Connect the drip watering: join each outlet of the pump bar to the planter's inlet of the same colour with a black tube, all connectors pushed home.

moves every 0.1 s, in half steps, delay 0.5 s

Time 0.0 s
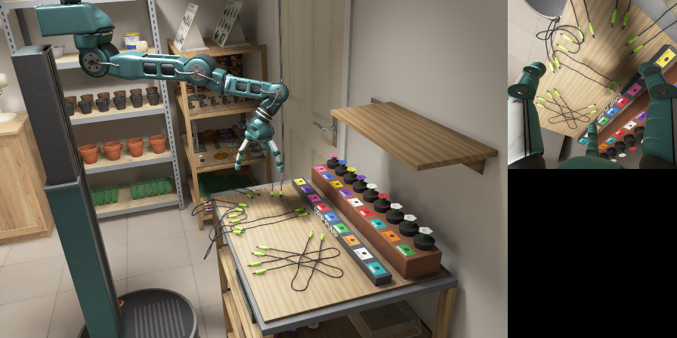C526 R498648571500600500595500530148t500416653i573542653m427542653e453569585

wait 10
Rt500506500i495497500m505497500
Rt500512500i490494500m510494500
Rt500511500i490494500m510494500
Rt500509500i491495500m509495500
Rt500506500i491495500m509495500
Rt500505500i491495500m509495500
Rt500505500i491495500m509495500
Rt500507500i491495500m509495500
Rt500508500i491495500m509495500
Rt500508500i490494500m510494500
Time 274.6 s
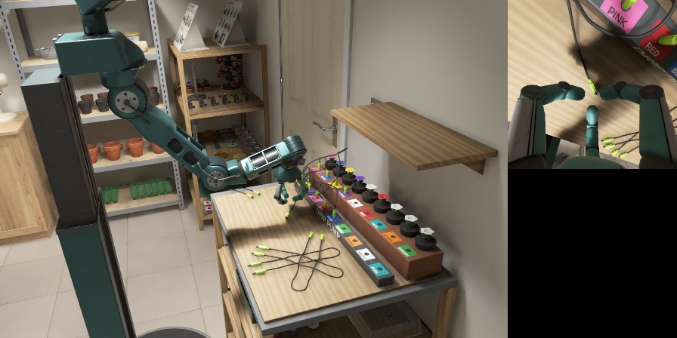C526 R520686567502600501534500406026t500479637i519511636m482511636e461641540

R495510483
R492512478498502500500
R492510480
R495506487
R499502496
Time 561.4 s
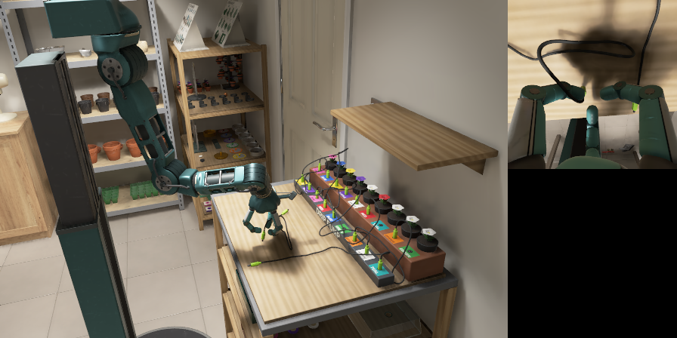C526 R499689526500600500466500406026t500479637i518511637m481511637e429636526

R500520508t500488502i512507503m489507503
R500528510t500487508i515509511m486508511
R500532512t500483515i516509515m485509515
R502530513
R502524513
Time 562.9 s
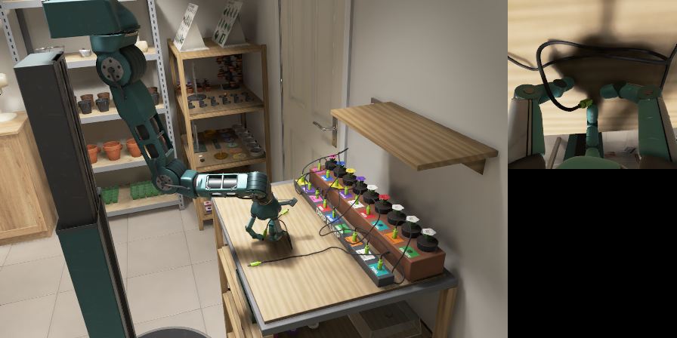C526 R500698531501600501466501406040t500460651i519511640m480511640e429636527

Ri507504503m492505503
Rt500490500i507504502m491505503
Ri508505502m490506503
Rt500498500i509505502m489506503
Rt500504500i509505502m489506502
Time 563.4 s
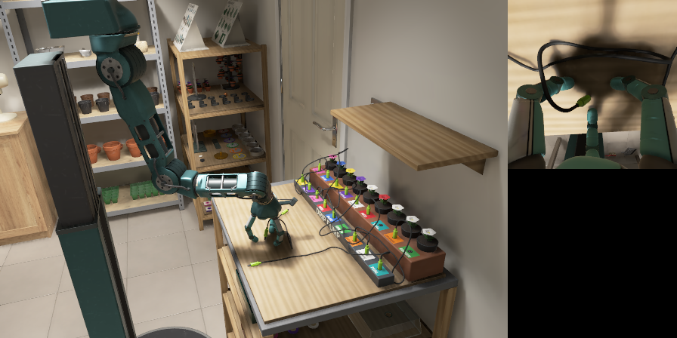C526 R500698532501600501466501406064t500459652i535520651m466520651e429636527

Rt500506500i510506501m488507502
R495514503m487507502
R491514504t500503500i511506501m487508502
R486512507m487508502
R479508514t500502500m486508502
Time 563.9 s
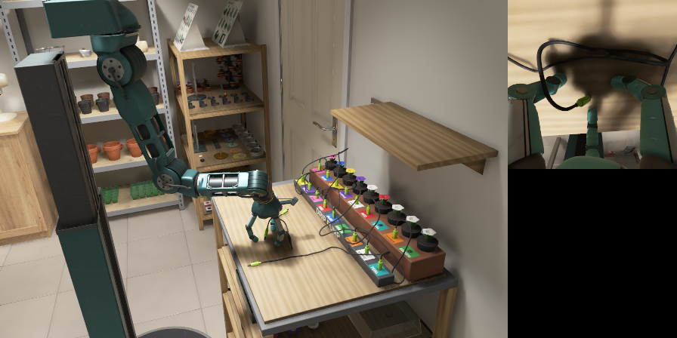C526 R500698532500600500466500406073t500448652i536521652m464521652e430636528

R472500517t500501500i506503501m486508502
R470488516i502501501
R474472515i496498500
R483454511i493496499m505497499
R489444506i493496499m510494499
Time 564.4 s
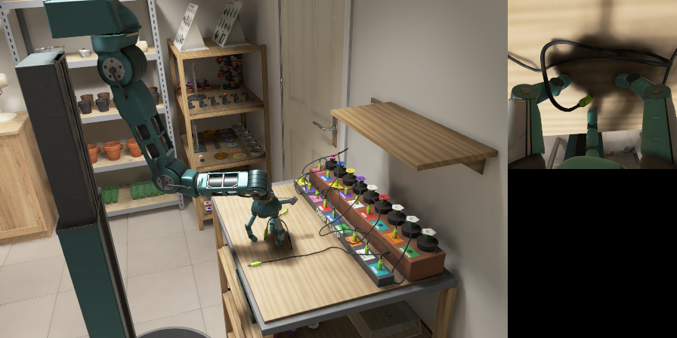C526 R500698533501600499466500406077t500454652i543525653m462522652e429636528

R493446503
R494456501
R496468501
R498480502
R498490502
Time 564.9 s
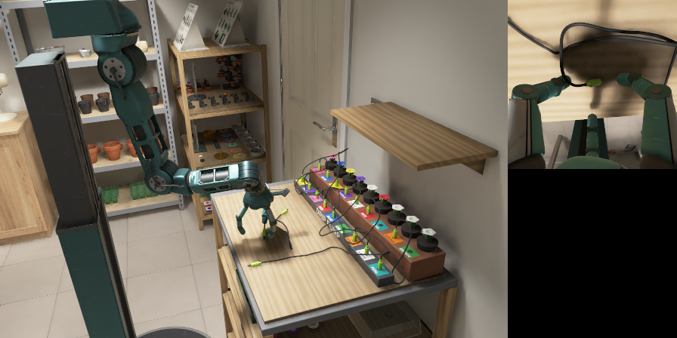C526 R494690537500600500466500406083t500454652i543525653m452528653e423637529

hold
hold
hold
hold
hold
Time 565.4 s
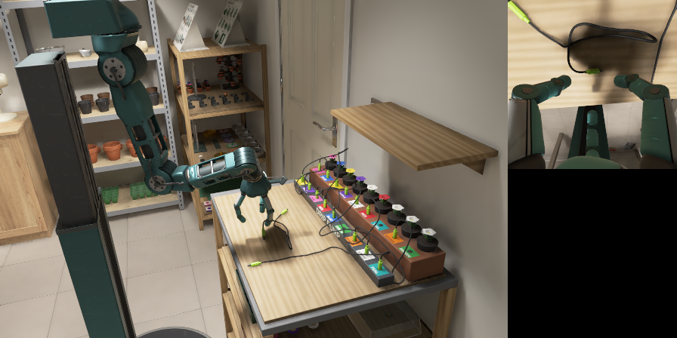C526 R492681537500600500466500406076t500454652i540523652m459523653e422637529

hold
hold
hold
hold
hold
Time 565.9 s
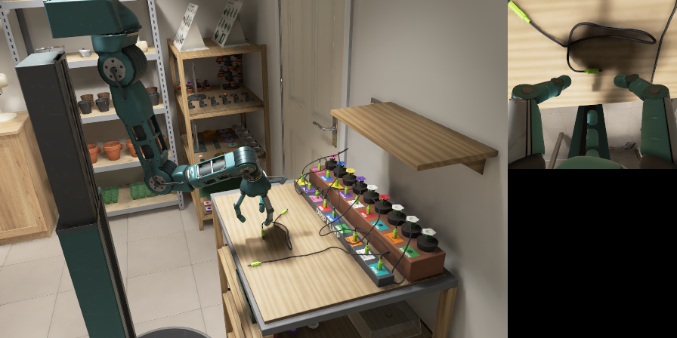C526 R492681537500600500466500406076t500454652i540523652m459523653e422637529

R501500484498498502500t500502500i498499500m502499500
R501500465498496502500t500507493i493496492m507496492
R498500438498494502500t500511488i490494486m511494486
R497500414498490502500t500512485i490494485m511494485
R496506399498488502500t500511490i491495490m509495490
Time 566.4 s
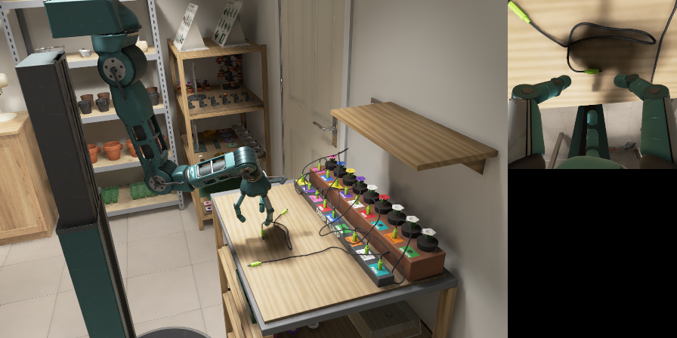C526 R492681537500600500466500406076t500454652i540523652m459523653e422637529

R493512394500490500500i491495496m509495496
R490522400500490500500i491495499m509495499
R489526412500492500500t500502500i496498500m505497500
R492524437502494500500t500504500i496498500m504498500
R493518462t500506500
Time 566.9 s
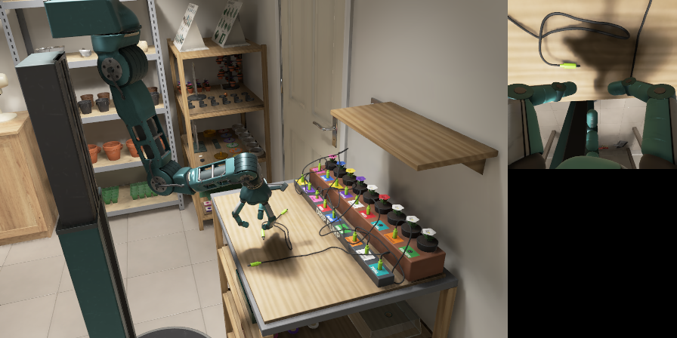C526 R492681521499600498472498404049t500467639i528516638m472516639e425637526

R495510483500498500500t500504499i497498498m503498498
Rt500509495i489494492m512493492
Rt500500499i499499500m502499499
Rt500505498i493496497m507496496
R502502500t500497503i505503504m494504504
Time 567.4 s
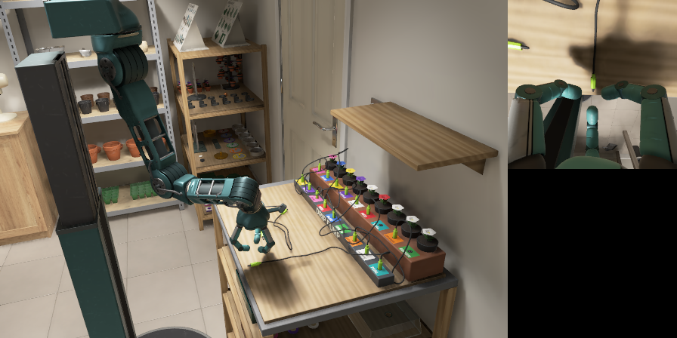C526 R490686500500600500479500402032t500474636i520512636m480511637e430634517

R504510499498492500500
R508520500498480500500
R514534503498466500500
R517544506498454500500
R515544507500456500500
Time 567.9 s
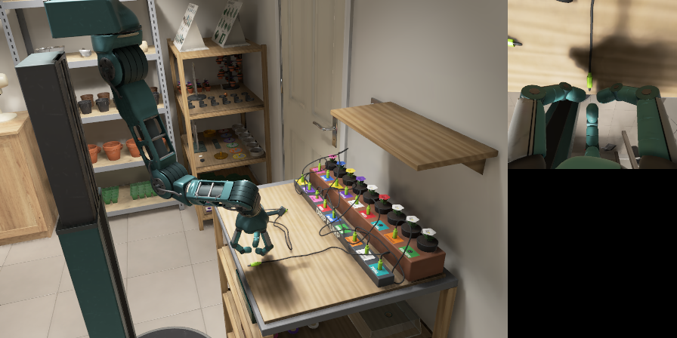C526 R489687498500600500479500402017t500480634i514508634m487507633e431634516

R511538508502464500500
R505530505502478500500
R502520502
R500514502
R500508500
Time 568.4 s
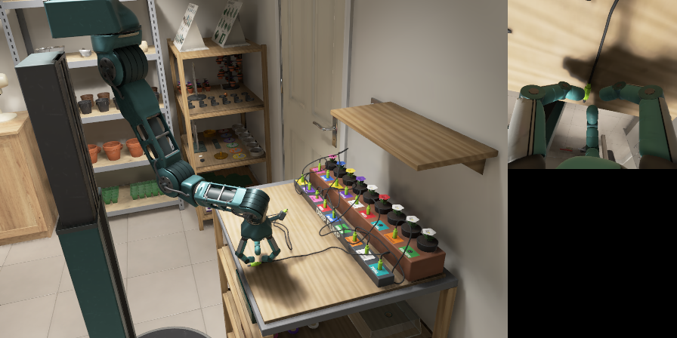C526 R492696498500600499508499400025t500479636i518510636m482510636e436632515

R500506500
hold
Rt500500501i501501501
hold
Rt500503501i499499501m502499501
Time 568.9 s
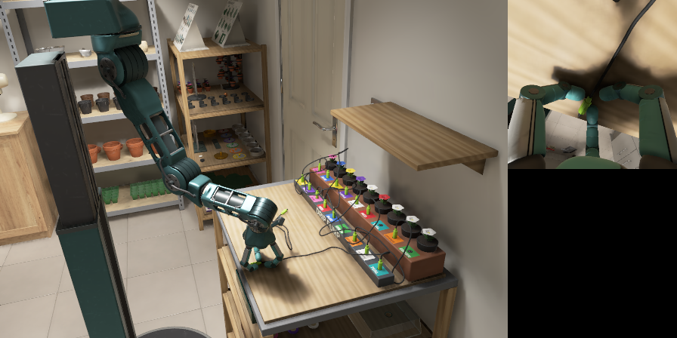C526 R493702499500600500521500402025t500479636i518510636m482510636e441630513

Rt500505501i497498501m504498501
Ri496498501
R500506500t500504500i496498500m504497500
R500506500500500500500t500504500i495497500m505497500
Rt500504500
Ri496498500m504498500
Rt500498500i496497500m501500500
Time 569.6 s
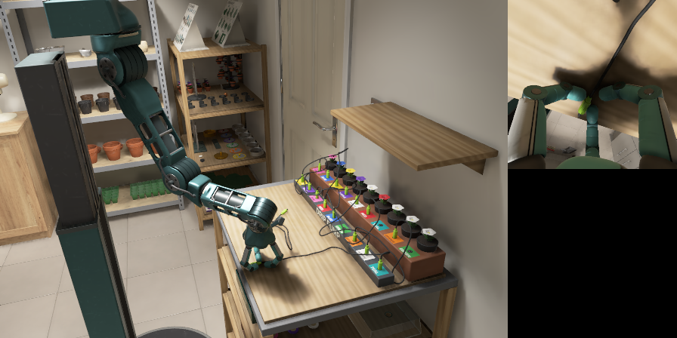C526 R493702499500600500521500402022t500482636i517510637m483510637e441630513

Ri496497500
Ri496497500
Ri496497500
Ri496498500
Ri496498500
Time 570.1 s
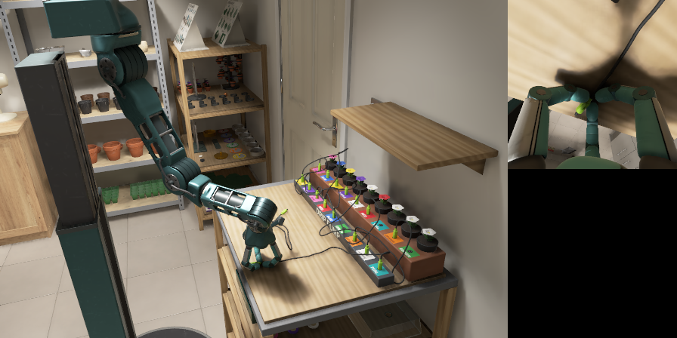C526 R494702499500600500521499402012t500486637i512507637m487508637e441630513

Ri496498500
Ri496498500
Ri496498500
Ri496497500
Ri496497500
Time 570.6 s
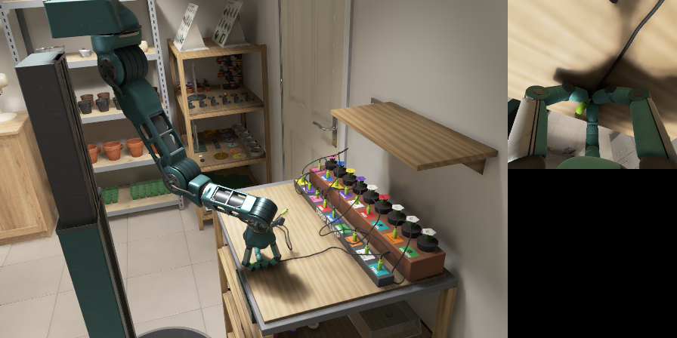C526 R494702499501600499521499402010t500484636i508504636m487508636e441630513

Ri496497500
Rt500503499i497498497m503498498
Rt500506497i494497495m507496496
Rt500508496i492495493m509495494
hold
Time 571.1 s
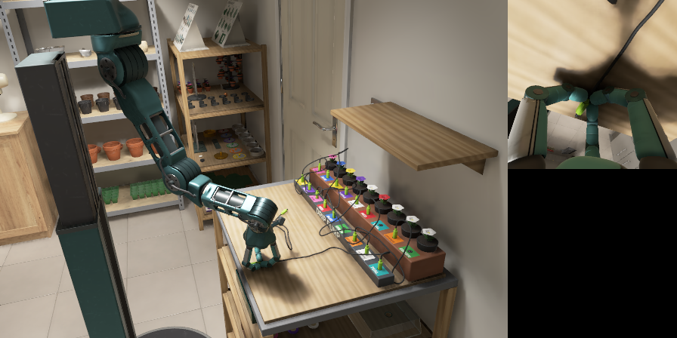C526 R494702499501600499521499402008t500483636i504503637m487508636e441630513

hold
hold
R496500501
R498496500
R500486500495500493500t500506497i493496495m505497497
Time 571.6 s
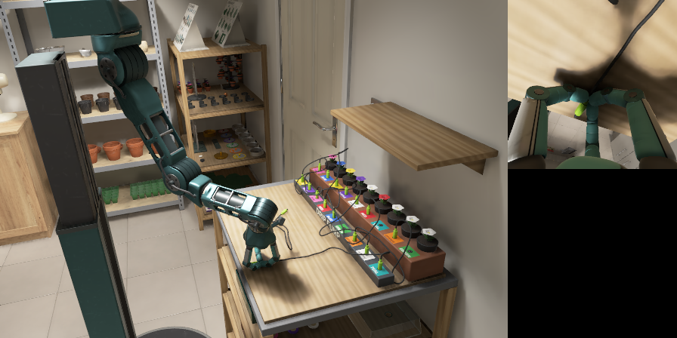C526 R494702499501600500521500402003t500485635i503502635m490505634e441630513

R502474500493500486500t500505498i494497496m503498498
R505462503488500477500
R515448505486500467500m504498498
R539438510491500464500
R567436512497500463500t500506497i493496495m505497497
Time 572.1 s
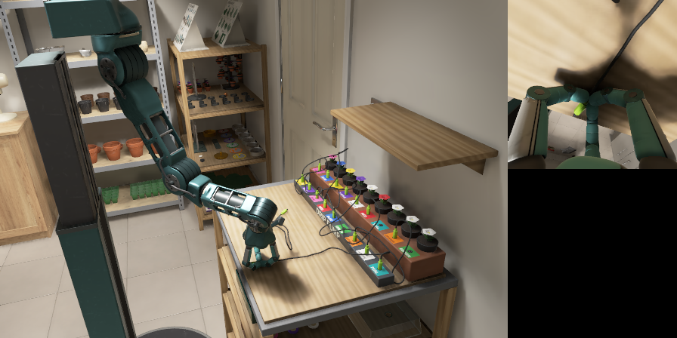C526 R494701499501600499521499402003t500485636i503502636m491505634e441630513

R591442514504498460500t500505497m504498497
R603452517507496456500
R602472519506498452500
R596490521504500450500t500506497i493496494m505497497
R570502516502500460500t500507496i492495493m506497496
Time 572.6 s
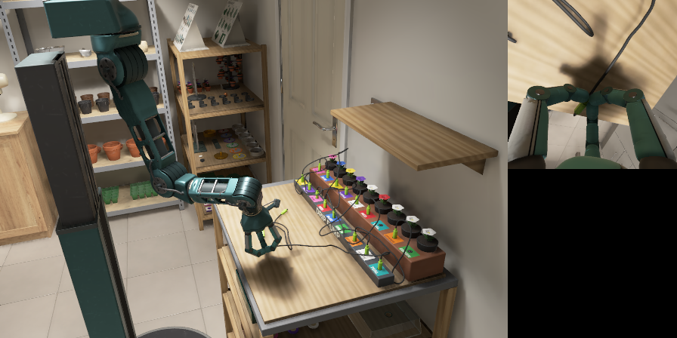C526 R501688501527596490519485403003t500485636i503502636m491505635e430635519

R543508509500500471500i491495492m507496495
R520508502499500485500
Rt500505497i493496495m504498497
R500500498500500498500
R500500500
